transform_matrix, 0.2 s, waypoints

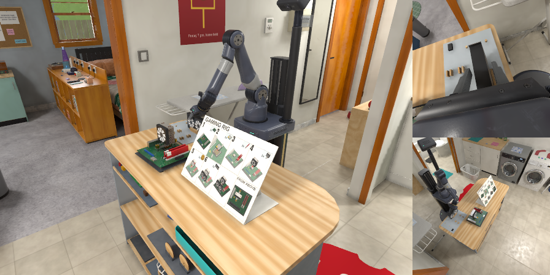R 386 -217 107, 0 -71 -70, -100 0 0, 48. Base. Camera 1255 1066 666, -55 -73 -42, -80 61 -2
matrix: -0.001 -1.000 -0.005 0.386 -0.701 0.004 -0.713 -0.217 0.713 0.003 -0.701 0.107; gripper: 0.048
base: 0.000 0.000 0.000

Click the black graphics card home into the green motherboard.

matrix: -0.001 -1.000 -0.003 0.386 -0.702 0.003 -0.712 -0.216 0.712 0.001 -0.702 0.102
